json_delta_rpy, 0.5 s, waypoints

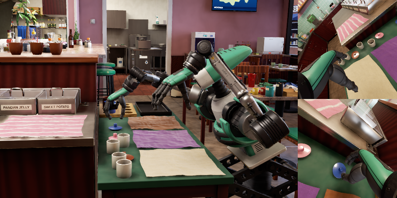R 657 -54 63, -1 2 -100, 99 -10 -1, 35, tips 15 22 125, 23 71 125, 6 72 125, -10 40 66, -21 39 60. L 479 357 195, 1 0 -100, -100 0 -1, 96, tips 15 12 123, 21 -106 124, 4 -106 125, -13 -107 122, -28 -104 102. Base. Camera 717 1493 432, -13 -97 -18, -99 13 2

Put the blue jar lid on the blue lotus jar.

{"right": {"position": {"x": 3.0, "y": 0.8, "z": -37.4}, "thumb": {"thumb_x": -0.1, "thumb_y": -0.1, "thumb_z": 0.0}, "index": {"index_x": 0.0, "index_y": 0.1, "index_z": 0.0}, "middle": {"middle_x": 0.0, "middle_y": -0.4, "middle_z": 0.3}, "ring": {"ring_x": 0.1, "ring_y": 0.1, "ring_z": 0.5}, "little": {"little_x": 0.3, "little_y": -0.1, "little_z": -0.1}}, "left": {"position": {"x": -0.1, "y": 0.1, "z": 0.0}}, "base": {"forward": 0.1, "left": 0.0, "turn_left": 0.0}}
